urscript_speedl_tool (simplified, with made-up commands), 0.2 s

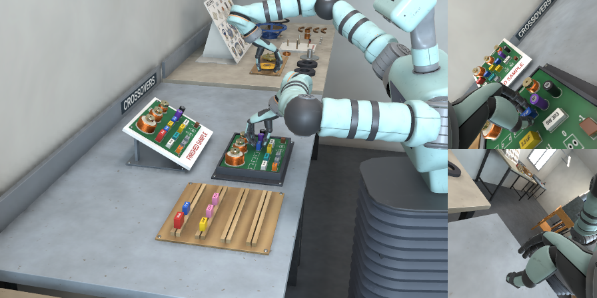R 155 544 1879, 0 100 0, 100 0 -4, 39, tips 12 13 105, 18 65 105, 3 65 105. L 106 646 1478, 0 100 -1, 98 0 -20, 12, tips 12 -26 105, 20 -50 106, 5 -51 106. Base. Camera 1538, 0 41 91, 100 -1 0

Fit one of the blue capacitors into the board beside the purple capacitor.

right: speedl(in_tool([0.000, 0.000, 0.000, 0.00, 0.00, 0.00]), a=5)
right: rq_move(130)
right: set_thumb([0.000, 0.000, 0.000])
right: set_index([0.000, 0.000, 0.000])
right: set_middle([0.000, 0.000, 0.000])
left: speedl(in_tool([0.001, -0.002, -0.031, 0.00, 0.00, 0.00]), a=5)
left: rq_move(182)
left: set_thumb([0.000, 0.034, 0.000])
left: set_index([0.000, -0.037, -0.007])
left: set_middle([0.000, -0.032, -0.001])
set_base([0.000, 0.000, 0.00])
